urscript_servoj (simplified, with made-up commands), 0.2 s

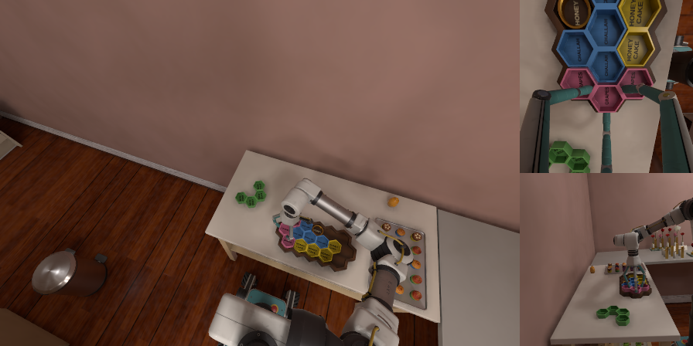R joints 65 24 -77 103 -113 97 106, 411 22 45, -2 1 -100, -86 51 2, 57, tips 0 -35 199, 31 20 199, -28 17 199. Torso joints 377. Base. Camera 62 19 1087, 48 18 -86, 35 -94 0
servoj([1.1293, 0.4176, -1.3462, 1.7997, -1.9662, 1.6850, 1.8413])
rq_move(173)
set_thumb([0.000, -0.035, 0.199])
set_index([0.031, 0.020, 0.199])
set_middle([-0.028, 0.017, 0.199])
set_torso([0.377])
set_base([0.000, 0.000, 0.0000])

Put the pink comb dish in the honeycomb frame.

servoj([1.1208, 0.4174, -1.3519, 1.7922, -1.9766, 1.6751, 1.8358])
rq_move(194)
set_thumb([0.000, -0.010, 0.192])
set_index([-0.003, -0.002, 0.187])
set_middle([0.007, -0.004, 0.186])
set_base([0.000, 0.000, 0.0002])
